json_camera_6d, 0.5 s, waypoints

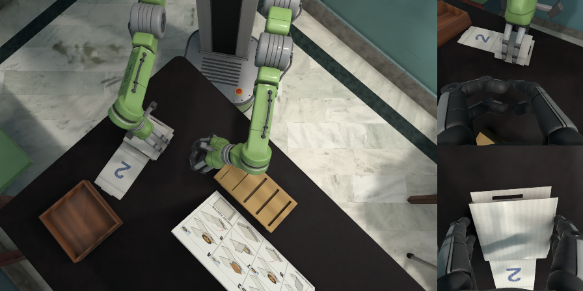R -258 -42 1112, 0 20 98, 81 57 -11, 126, tips 18 -77 146, 18 80 143, -18 82 143, -18 -74 146. L -79 15 1016, -71 -7 70, 27 -94 19, 0, tips 0 0 147, 18 -11 108, -18 -11 108, -18 11 108. Base. Camera 1951, 1 -19 -98
{"right": {"position": [-0.258, -0.042, 1.112], "rotation": [0.582, -0.796, 0.165, 0.813, 0.571, -0.113], "gripper": 0.126, "thumb": [0.018, -0.077, 0.146], "index": [0.018, 0.080, 0.143], "middle": [-0.018, 0.082, 0.143], "ring": [-0.018, -0.074, 0.146]}, "left": {"position": [-0.079, 0.015, 1.016], "rotation": [-0.651, -0.326, -0.685, 0.275, -0.943, 0.187], "gripper": 0.000, "thumb": [0.000, 0.000, 0.147], "index": [0.018, -0.011, 0.108], "middle": [-0.018, -0.011, 0.108], "ring": [-0.018, 0.011, 0.108]}, "base": [0.000, 0.000, 0.000]}

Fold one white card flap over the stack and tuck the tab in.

{"right": {"position": [-0.259, -0.043, 1.116], "rotation": [0.582, -0.797, 0.161, 0.813, 0.575, -0.095], "gripper": 0.126, "thumb": [0.018, -0.071, 0.147], "index": [0.018, 0.069, 0.148], "middle": [-0.018, 0.070, 0.148], "ring": [-0.018, -0.063, 0.150]}, "left": {"position": [-0.080, 0.016, 1.016], "rotation": [-0.653, -0.325, -0.684, 0.275, -0.943, 0.187], "gripper": 0.000, "thumb": [0.000, 0.001, 0.147], "index": [0.018, -0.011, 0.108], "middle": [-0.018, -0.012, 0.109], "ring": [-0.018, 0.011, 0.109]}, "base": [0.000, 0.000, 0.000]}
